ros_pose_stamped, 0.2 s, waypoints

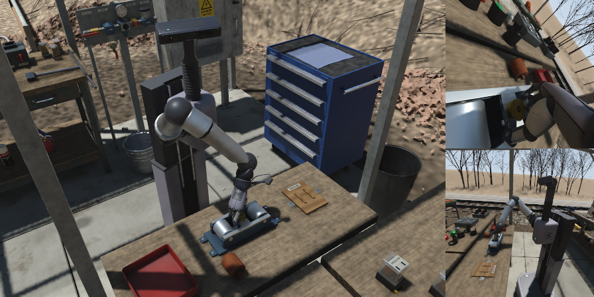R 463 -187 927, 0 0 -100, 31 -95 0, 28, tips 13 11 90, 13 67 92, 5 36 61, -8 34 55. Base. Camera 1052 -826 1870, -58 56 -59, 72 69 -4
pose: {position: {x: 0.4627, y: -0.1872, z: 0.9267}, orientation: {x: -0.987, y: -0.159, z: 0.001, w: 0.002}}
gripper: {position: 0.0282}
thumb: {thumb_x: 0.0125, thumb_y: 0.0111, thumb_z: 0.0904}
index: {index_x: 0.0129, index_y: 0.0673, index_z: 0.0915}
middle: {middle_x: 0.0053, middle_y: 0.0365, middle_z: 0.0611}
ring: {ring_x: -0.0084, ring_y: 0.0337, ring_z: 0.0547}
base: {forward: 0.0000, left: 0.0000, turn_left: 0.000}

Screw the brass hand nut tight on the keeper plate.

pose: {position: {x: 0.4630, y: -0.1861, z: 0.9270}, orientation: {x: -0.890, y: -0.457, z: 0.002, w: 0.002}}
gripper: {position: 0.0280}
thumb: {thumb_x: 0.0121, thumb_y: 0.0110, thumb_z: 0.0904}
index: {index_x: 0.0127, index_y: 0.0674, index_z: 0.0915}
middle: {middle_x: 0.0053, middle_y: 0.0369, middle_z: 0.0623}
ring: {ring_x: -0.0084, ring_y: 0.0337, ring_z: 0.0551}
